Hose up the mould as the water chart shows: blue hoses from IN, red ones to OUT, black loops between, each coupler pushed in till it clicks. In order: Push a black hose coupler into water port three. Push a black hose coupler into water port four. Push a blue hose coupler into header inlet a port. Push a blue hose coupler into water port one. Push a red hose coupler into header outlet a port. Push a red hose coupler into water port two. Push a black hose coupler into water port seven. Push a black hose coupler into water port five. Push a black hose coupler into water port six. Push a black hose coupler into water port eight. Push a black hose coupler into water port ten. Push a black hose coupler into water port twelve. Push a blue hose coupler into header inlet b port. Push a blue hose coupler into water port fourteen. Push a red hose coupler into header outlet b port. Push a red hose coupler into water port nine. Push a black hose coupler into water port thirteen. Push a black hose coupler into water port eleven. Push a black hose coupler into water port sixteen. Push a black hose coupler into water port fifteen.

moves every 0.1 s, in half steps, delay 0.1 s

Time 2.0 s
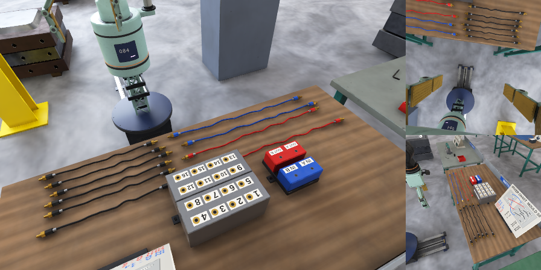C548 R400590454500600500409500459176e380440550

hold
B504500500
B513500500
B526500501
B538500501
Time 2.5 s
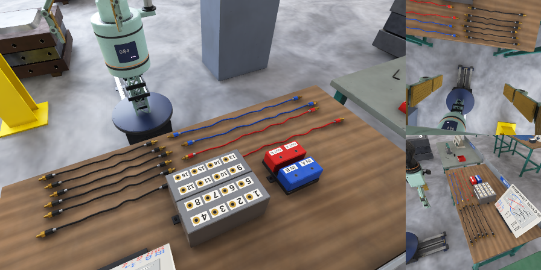C548 R402590449500600499409500459176e382440546

B548500501
B555500501
B559500502
B559500502
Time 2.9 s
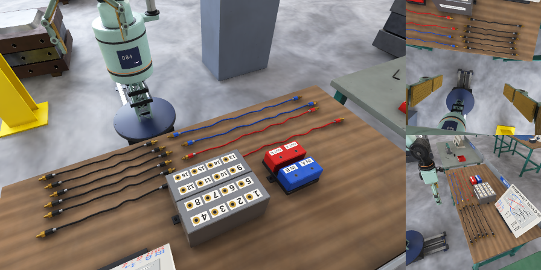C548 R412590428500600500409500459176e392440525

B556500501
B550500501
B542500501
B531500501
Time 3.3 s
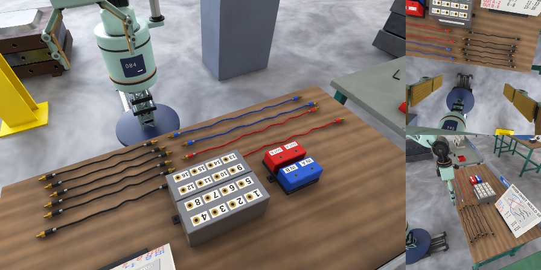C548 R422590408500600500409500459176e401440504

B519500501
hold
hold
hold
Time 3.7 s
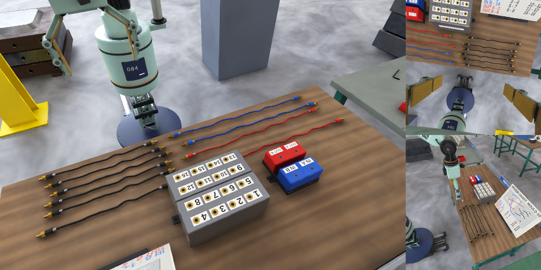C548 R424590404500600500409500458176e403440500

hold
hold
hold
R502508494504506502460
R507518486510514505460
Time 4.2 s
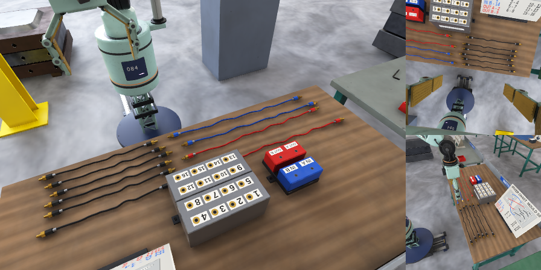C548 R424590404500600500409500459176e403441499

R516536471518526505460
R523548462526538506460
R526560452528546506460
R526562452528548504460
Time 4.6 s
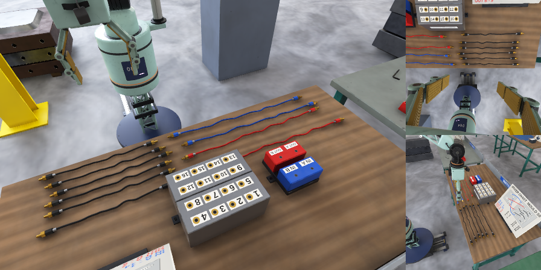C548 R428598397497599515402500481136e409452478

R526564452528552500460
R530570446526556496460
R532576444527560492460
R532578444527564490460
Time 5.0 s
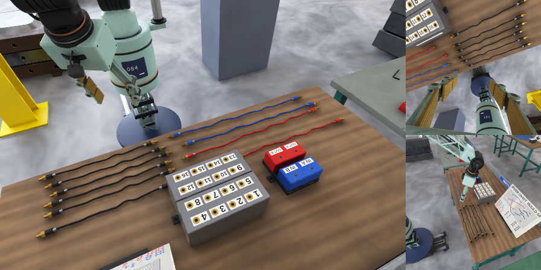C548 R434612386506594535402499521087e410472452

R530580442527564484460
R532580444526562478464
R530578448524558476500
R529576458520550475500
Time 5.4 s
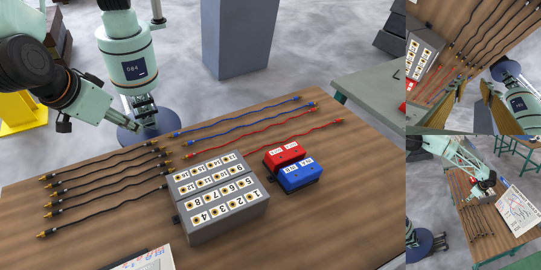C548 R440627376529585545418498557037e404489436

R528572470512536479500
R523564484505522486500
R519550493501512492500
R512534497
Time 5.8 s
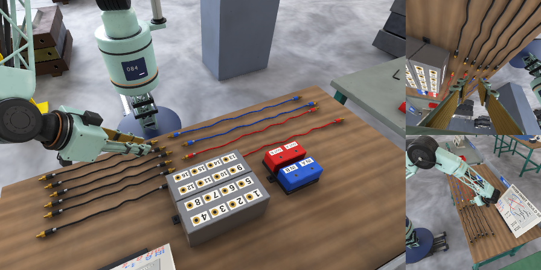C548 R447643369551574544436498577029e398507423

R506518500
R502506500496502500500
R500502500
hold
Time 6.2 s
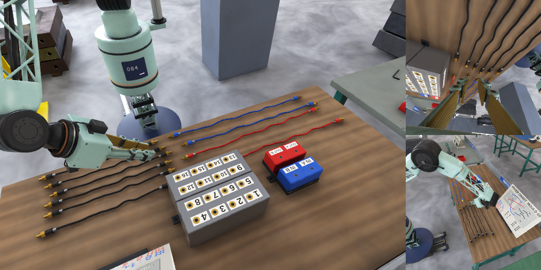C548 R448647369553573543437500578029e398508422

hold
R498502498502504496500
R496506494507510492500
R493520485511520485500
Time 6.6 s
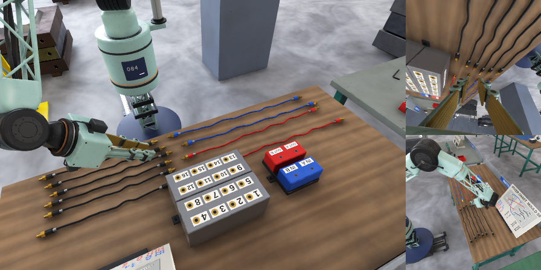C548 R448647369555572542439500579029e396509422

R492532479514526477500
R490546477512528477500
R492552477509526481500
R499552486505518488500
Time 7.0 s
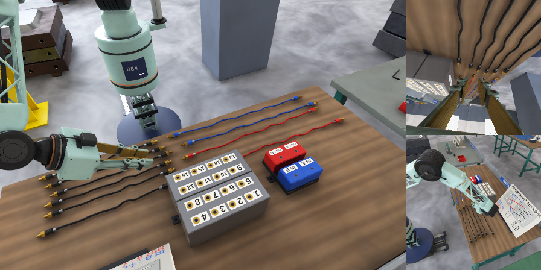C548 R446653365569562538451500587029e389518417

R503548492
R506532498498504500500
R504518498
R502506500
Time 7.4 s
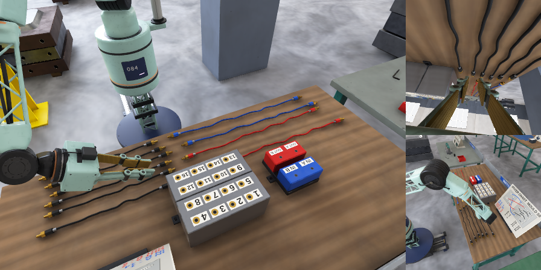C548 R447663363575557534459500591029e386527413

R500502500
hold
hold
R510504505
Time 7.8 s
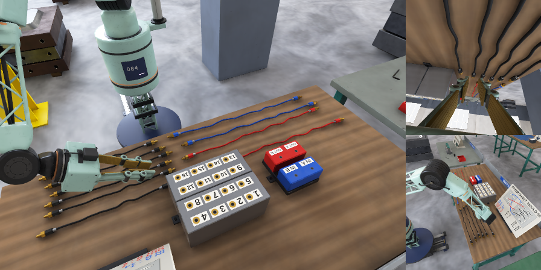C548 R447663363575558533459500591029e386526413

R519510509
R531520514
R537528517500502500500
R537530515
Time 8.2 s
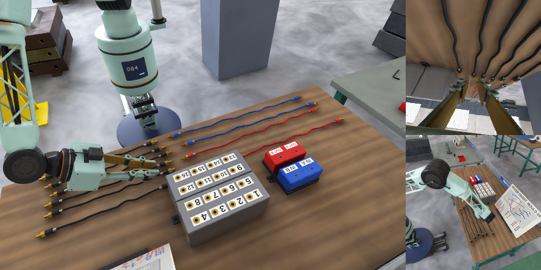C548 R452666365575558533459500591029e389527413

R529528512
R519522509
R512514507
R504504502500500500500
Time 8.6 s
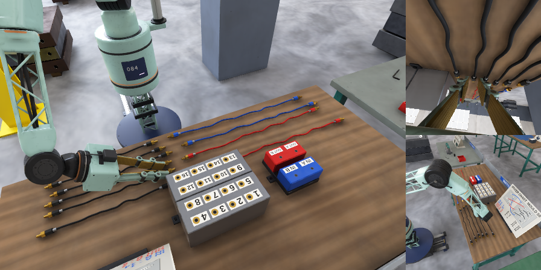C548 R457672368575558533460500591029e393530412

hold
hold
R500500500500500500470
hold
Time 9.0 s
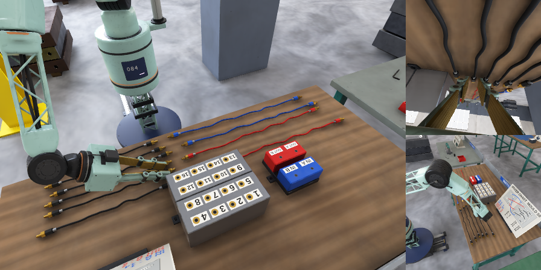C548 R458672368575557533460500591029e393530412

hold
hold
hold
hold
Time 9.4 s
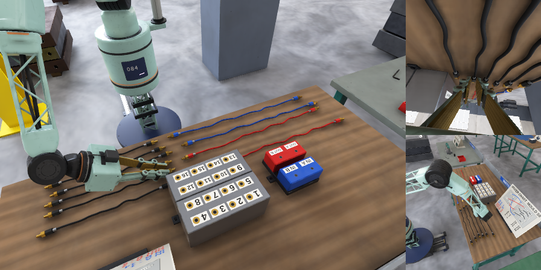C548 R458672368575557533460500591016e393530412

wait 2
R502490500
R506476500498500504500
R514452497495496514500
R523430494490490523500
R531412488483486535500
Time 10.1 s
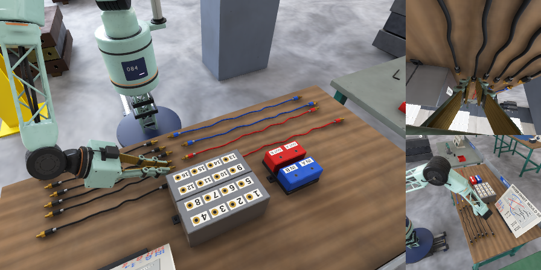C548 R460665367571562532459500591016e397519417

R537404485479484545500
R544404477474484552500
R553406464470484558500
R564414447465490560500
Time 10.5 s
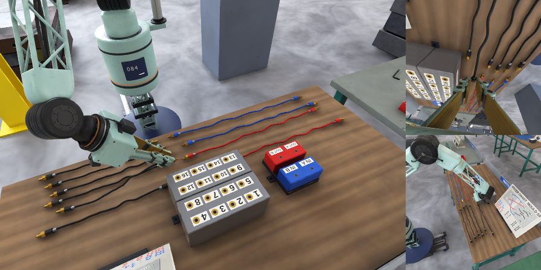C548 R468645364545585527449500586016e416496432

R571428431464496559500
R576444419462498557500
R580458416462498557500
R582474416460496557500
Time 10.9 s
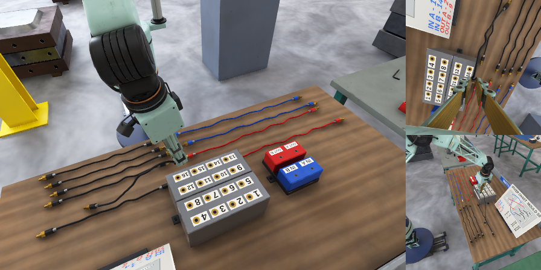C548 R482631349506600506446498584016e441495442

R585488414458494557500
R580502416458492555500
R574514425458492551500
R563524436463492543500
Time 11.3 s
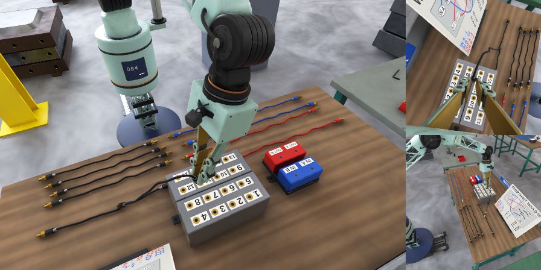C548 R499629332469594482444497582016e468516442

R548530453470492532500
R528532470478494520500
R513526485
R504518496
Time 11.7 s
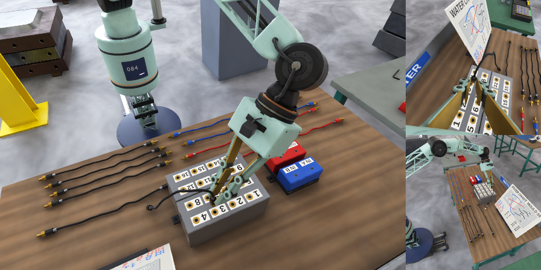C548 R507635323453581467441499581016e480531442

R500508500500498500500
hold
R500500500500500500500
R500500500
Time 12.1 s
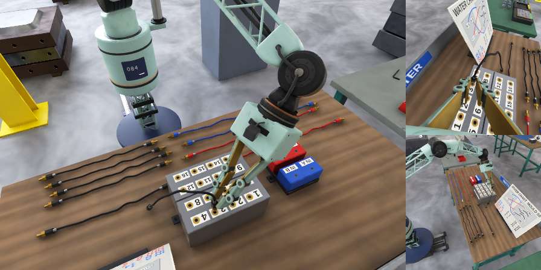C548 R508636323453581465440499580016e480530442

hold
hold
hold
R500506500
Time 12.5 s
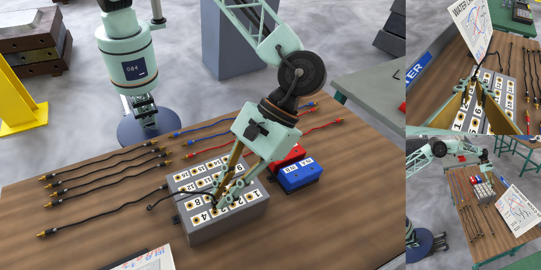C548 R508636323453581465440500580016e480530442

R500510500
R500514500
R502514500
R502514500
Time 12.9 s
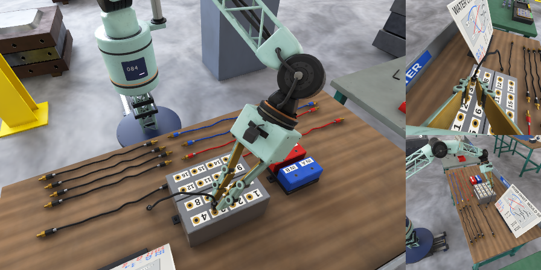C548 R508639323453581465440500580016e481532442

R500514500
R498514500
R500518500
R500522500
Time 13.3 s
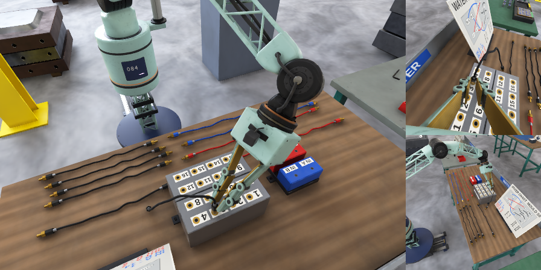C548 R508641323452581465440500580016e481533441

R498522500
R498524500502500498500
R498526500
R498526500
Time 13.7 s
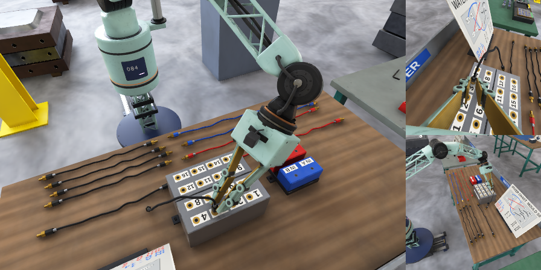C548 R508642323452580464440500580016e482534441

hold
R498508500
R498500500
R498498500
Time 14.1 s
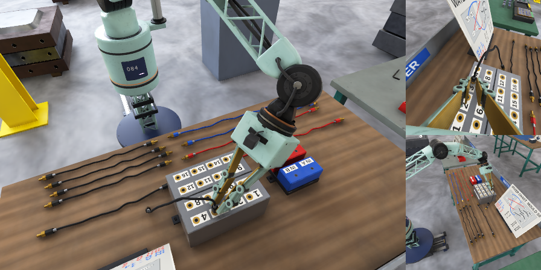C548 R508643323452580465440500580016e481534441

hold
hold
hold
hold
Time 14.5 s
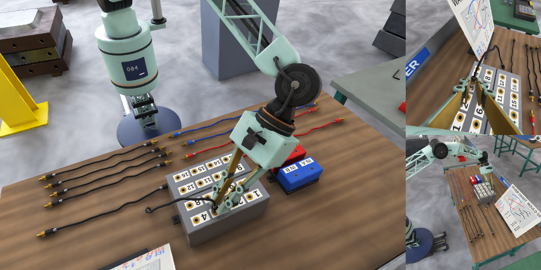C548 R508643323453581465440500580016e481533441

R500500500500500500510
hold
hold
hold
R500500500
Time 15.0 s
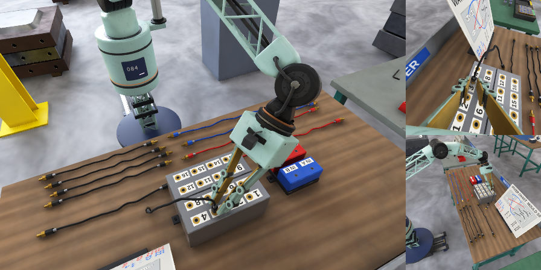C548 R508643323453581465440500580026e481533441

hold
R502498502
R508492507
R511484513502496498500
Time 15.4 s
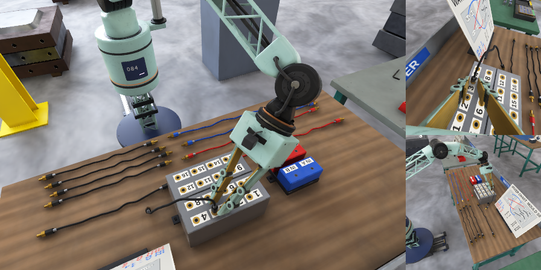C548 R508643323453581465440500580026e481533441

R508476523509490491500
R496472530515484483503
R476472532524476474500
R459480533530468468500
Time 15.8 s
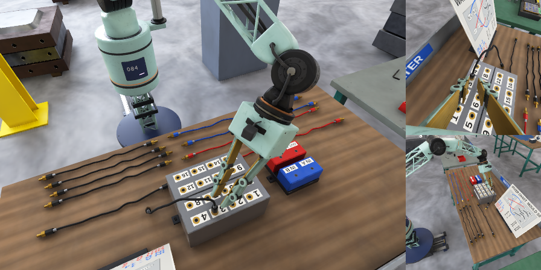C548 R509639327460585466435499576026e478523444

R446484530534466468500
R442488526536466471500
R434496519536466475500
R419502516532462478500
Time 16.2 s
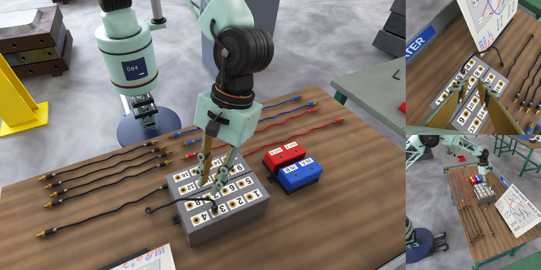C548 R498635335486597481416499554029e455501443

R403510511527456486500
R389516506519452491500
R390524500512446495500
R398526498504442498500
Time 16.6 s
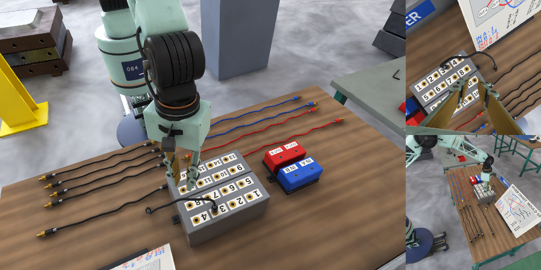C548 R477638337498600493403500523029e437497438

R414532496498440500500
R428534495494444502500
R443536490494452502500
R455536485496466500500
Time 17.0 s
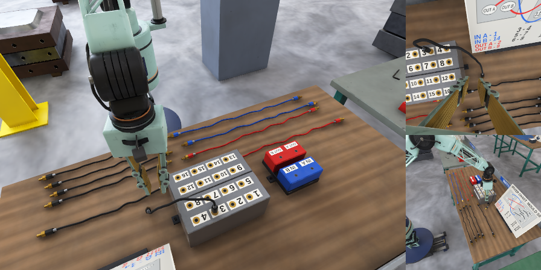C548 R459645335502600491402500480029e427495436

R469536480496480500500
R479532480498490502500
R491524487
R497514492
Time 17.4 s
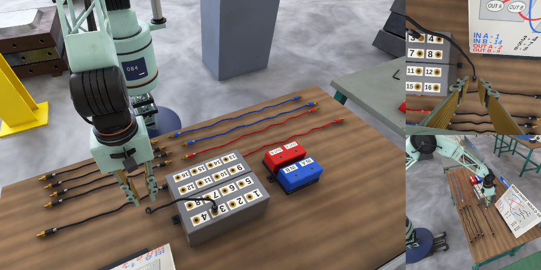C548 R453652331504599491406500466029e425500432

R498504496
hold
hold
hold
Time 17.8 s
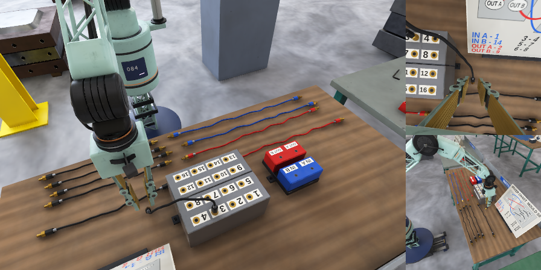C548 R453653331503599490406500466029e425500432

hold
R500508500502496500500
R500520502506492500500
R500538502508488503500
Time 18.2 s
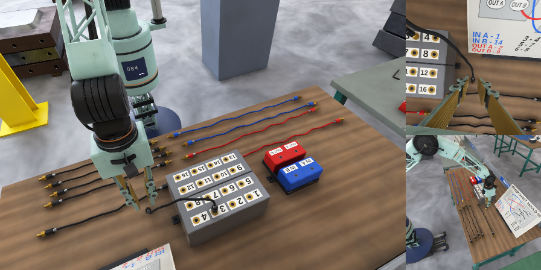C548 R453655331503600492407500463030e425502430

R500546502510486505500
R500546502508488505500
R498542502504492502500
R498528502
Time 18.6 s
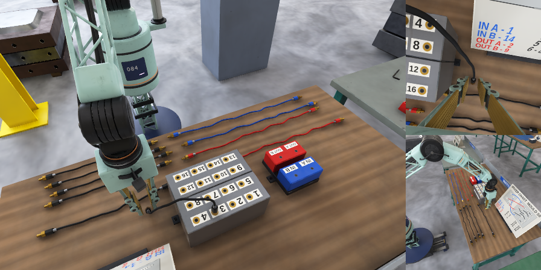C548 R452665331501600498410500455029e427511425

R500516502
R500506502500500500500
hold
hold
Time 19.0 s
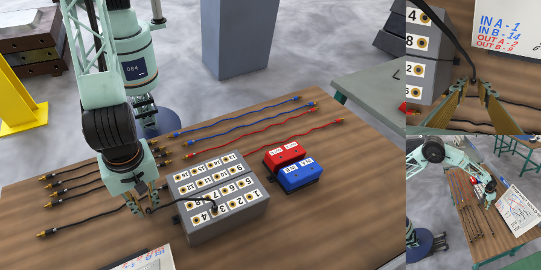C548 R452667332501600498411500455029e427512425

R500498500500500500470
hold
hold
hold
hold
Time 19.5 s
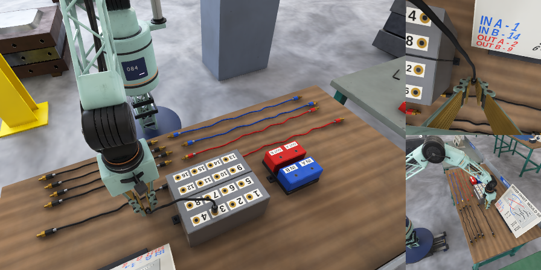C548 R452667332501600498411500455014e427512425

hold
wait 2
R500492498
R502480494498498498500
R509464485492488495500
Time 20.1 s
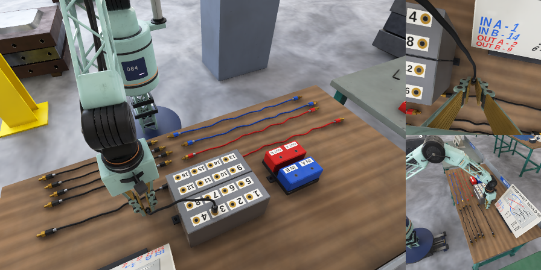C548 R453665331501600498411500455014e426511425

R520452475488480493500
R535442464483470489500
R547440455477464484500
R555436456475464480500
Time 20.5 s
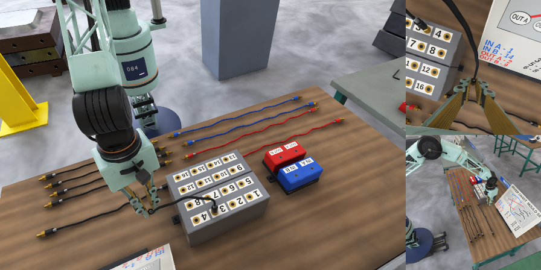C548 R459653324510599487422500437014e425504429

R561438460478468478500
R566436469478476474500
R568442477478482472500
R563450489478488472500
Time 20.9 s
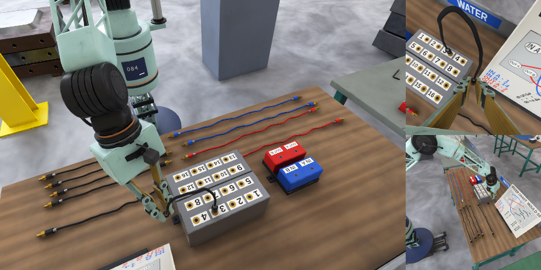C548 R473640317528593475436499424014e424498433

R557460494478490472500
R550472500482492475500
R544484499486494477500
R534498501489496483500
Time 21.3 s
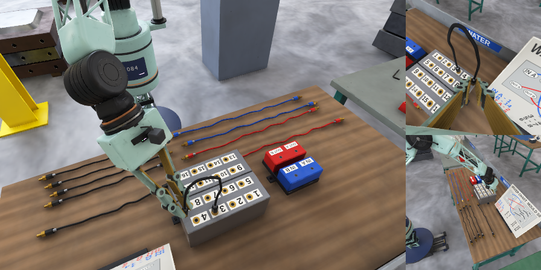C548 R485634317544583465440499420014e423493437

R524510500493496487500
R516514499
R508512499
R502508500
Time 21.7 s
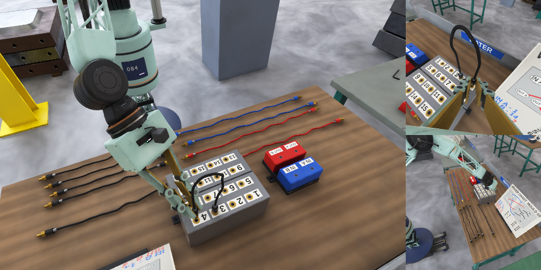C548 R488636316549579464441499419014e423494435

hold
hold
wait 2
R500504502
R500510502500500502500
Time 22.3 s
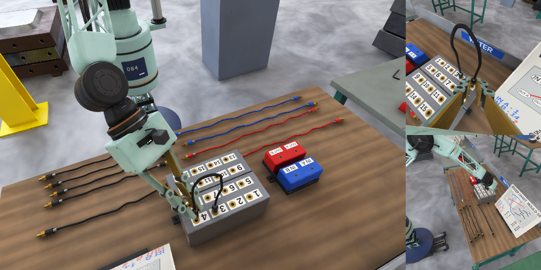C548 R488636316549579464441499419014e423495435

R502514500
R502514500
R500514500
R500514500
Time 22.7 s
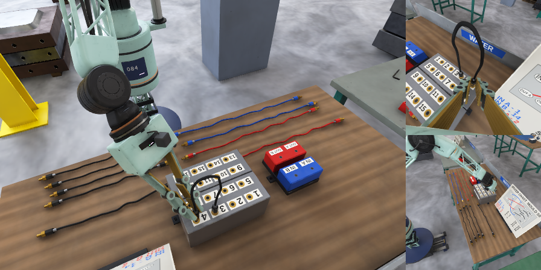C548 R488639317548580464441499419014e424496435

R500516500
R500520500
R500522500
R502522500
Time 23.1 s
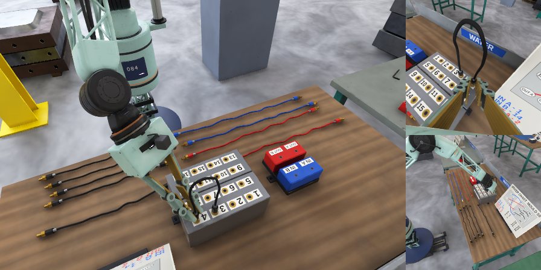C548 R488642316549579463441499419014e424497434

R502524500
R502528500
hold
hold
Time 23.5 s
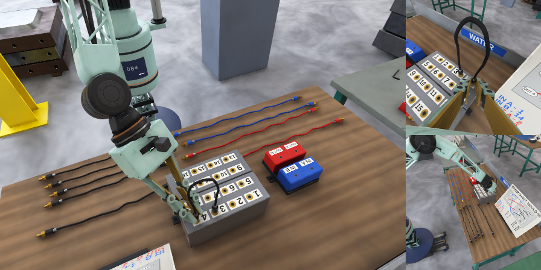C548 R488643316549579463441499419014e424498433

R502508500
R502500500
R502498500
hold
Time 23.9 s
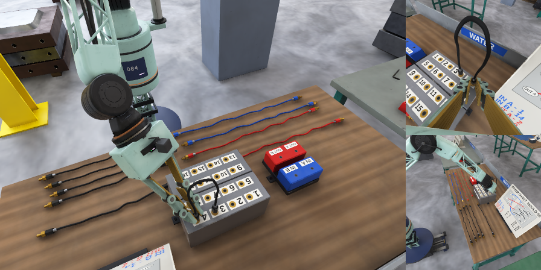C548 R488643316548580464441499419014e424498433

hold
R500498500500500500512
hold
hold
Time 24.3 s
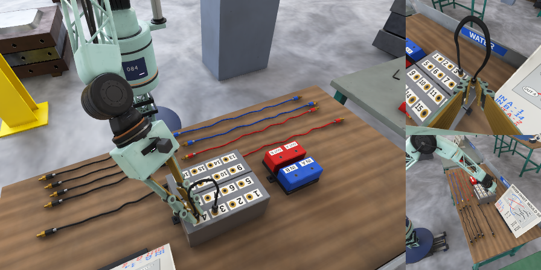C548 R488643317548580464441499419014e424498433

hold
hold
hold
R498496502
R494488506
